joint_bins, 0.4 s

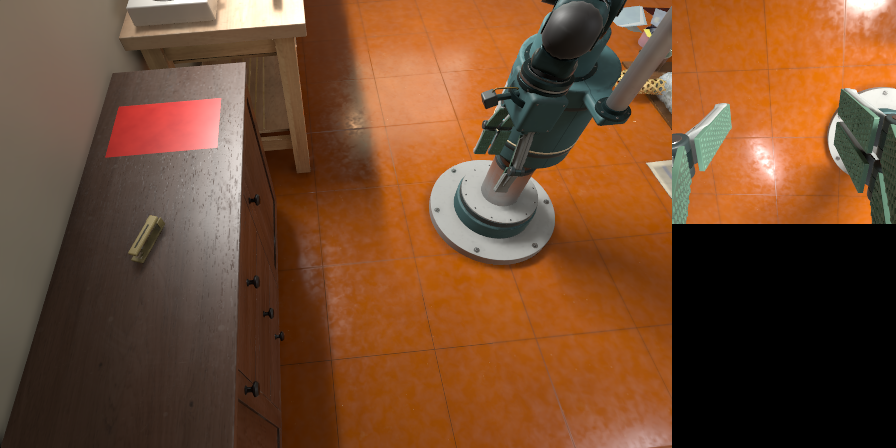R joints -52 4 134 -3 83 -123, 394 449 919, 11 7 -99, -6 -99 -8, 104. Torso joints 57. Camera 782 995 1617, -3 -53 -85, -100 10 -2

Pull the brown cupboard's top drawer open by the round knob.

150 149 133 147 129 195 101 128
